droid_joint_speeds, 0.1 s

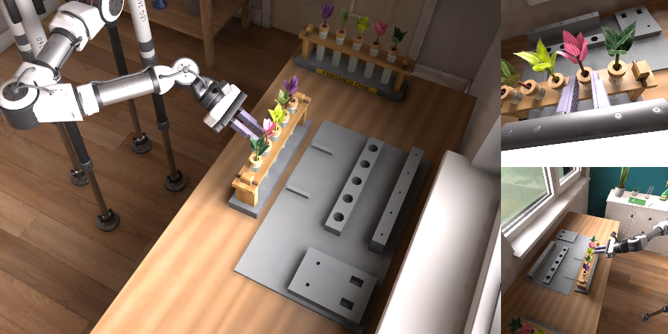R joints 61 86 -96 137 29 -56 69, 739 130 949, 78 37 -50, 43 -90 0, 20. Torso joints 621. Base. Camera 1359 -372 1880, -47 37 -80, 60 80 1

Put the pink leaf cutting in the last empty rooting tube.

[0.45, 0.22, 0.25, 0.54, 0.31, -0.07, 0.02, 0.64, -0.011, 0.000, 0.000, 0.00]
